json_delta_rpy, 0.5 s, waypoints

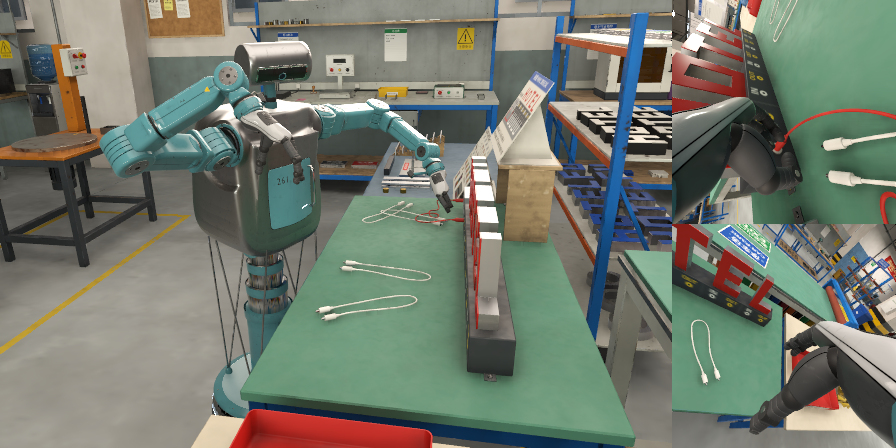R 416 -355 371, 0 0 -100, 100 0 0, 96, tips 15 -12 123, 21 106 124, 4 106 125. L 469 434 58, 33 23 -92, -56 83 1, 11, tips 17 -29 106, 17 -66 108, 6 -44 74. Base. Camera 1198 -1206 675, -56 75 -35, 81 59 -3

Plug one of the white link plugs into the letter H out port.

{"right": {"position": {"x": 0.0, "y": -0.1, "z": 0.0}}, "left": {"position": {"x": -145.9, "y": 78.6, "z": 7.9}, "rotation": {"roll": 2.3, "pitch": -4.2, "yaw": 33.5}, "grip": 0.12, "thumb": {"thumb_x": 0.6, "thumb_y": -0.5, "thumb_z": 0.0}, "index": {"index_x": 0.1, "index_y": 0.3, "index_z": 0.4}, "middle": {"middle_x": 0.0, "middle_y": -0.2, "middle_z": 0.5}}}
